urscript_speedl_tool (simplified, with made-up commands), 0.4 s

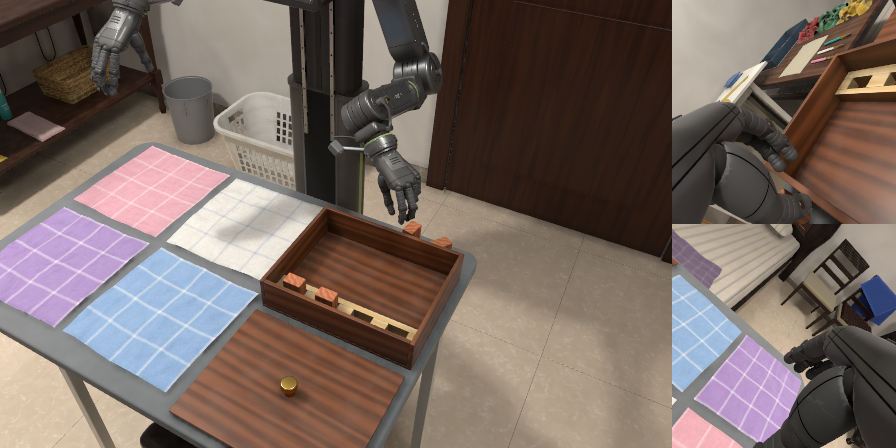R -376 515 989, 0 100 0, -49 0 -87, 81, tips 13 -10 103, 18 89 104, 3 90 105, -11 90 102, -24 88 86. L 116 731 858, 14 97 -22, -51 26 82, 27, tips 12 -19 105, 20 -59 105, 6 -59 105, -9 -34 55, -18 -33 50. Base. Camera 848, 0 66 75, 100 0 0

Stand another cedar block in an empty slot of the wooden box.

right: speedl(in_tool([-0.001, 0.000, 0.000, 0.00, 0.00, 0.00]), a=5)
right: rq_move(0)
right: set_thumb([0.000, 0.000, 0.000])
right: set_index([0.000, 0.000, 0.000])
right: set_middle([0.000, 0.000, 0.000])
right: set_ring([0.000, 0.000, 0.000])
right: set_little([0.000, 0.000, 0.000])
left: speedl(in_tool([-0.076, 0.016, -0.003, 0.00, -0.12, -0.46]), a=5)
left: rq_move(168)
left: set_thumb([0.000, 0.000, 0.000])
left: set_index([0.000, 0.000, 0.000])
left: set_middle([0.000, 0.000, 0.000])
left: set_ring([0.000, 0.000, 0.000])
left: set_little([0.000, 0.000, 0.000])
set_base([0.000, 0.000, 0.000])
